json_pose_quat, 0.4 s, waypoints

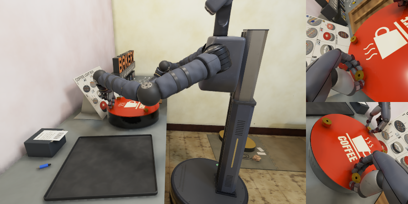R 426 -8 103, 1 2 -100, 73 68 2, 19, tips 16 30 124, 23 62 125, 7 65 125, -10 42 56, -22 42 51. L 616 183 103, 0 -1 -100, -32 95 -1, 19, tips 14 -29 124, 24 -64 125, 6 -63 124, -10 -42 56, -22 -41 51. Base. Camera 135 1036 504, 24 -90 -37, -97 -26 0
{"right": {"position": [0.426, -0.008, 0.103], "rotation": [0.001, -0.401, -0.916, -0.009], "gripper": 0.019, "thumb": [0.016, 0.030, 0.124], "index": [0.023, 0.062, 0.125], "middle": [0.007, 0.065, 0.125], "ring": [-0.010, 0.042, 0.056], "little": [-0.022, 0.042, 0.051]}, "left": {"position": [0.616, 0.183, 0.103], "rotation": [0.002, 0.160, -0.987, 0.007], "gripper": 0.019, "thumb": [0.014, -0.029, 0.124], "index": [0.024, -0.064, 0.125], "middle": [0.006, -0.063, 0.124], "ring": [-0.010, -0.042, 0.056], "little": [-0.022, -0.041, 0.051]}, "base": [0.000, 0.000, 0.000]}

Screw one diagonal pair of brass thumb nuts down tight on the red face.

{"right": {"position": [0.430, -0.011, 0.103], "rotation": [-0.006, -0.714, -0.700, -0.003], "gripper": 0.004, "thumb": [0.016, 0.039, 0.122], "index": [0.023, 0.058, 0.124], "middle": [0.006, 0.059, 0.123], "ring": [-0.011, 0.042, 0.056], "little": [-0.021, 0.041, 0.052]}, "left": {"position": [0.615, 0.181, 0.103], "rotation": [0.005, -0.218, -0.976, 0.008], "gripper": 0.005, "thumb": [0.016, -0.039, 0.121], "index": [0.023, -0.058, 0.124], "middle": [0.006, -0.060, 0.124], "ring": [-0.011, -0.043, 0.056], "little": [-0.021, -0.041, 0.051]}}
